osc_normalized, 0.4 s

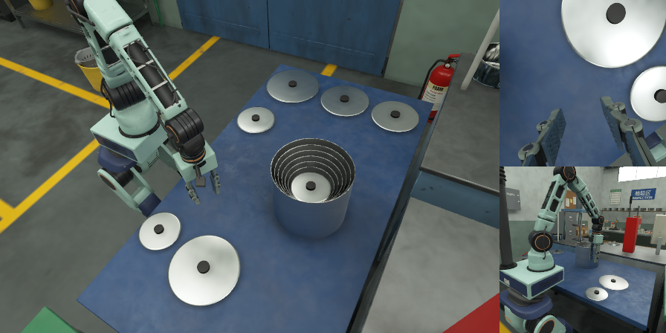R 402 -124 176, -4 2 -100, -47 -88 0, 51. Base. Camera 866 -506 971, -39 51 -77, 85 51 -9

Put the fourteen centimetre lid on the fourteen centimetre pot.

[-0.425, -0.338, -0.287, -0.021, -0.039, -0.246, 0.26, 0.000, 0.000, 0.000]
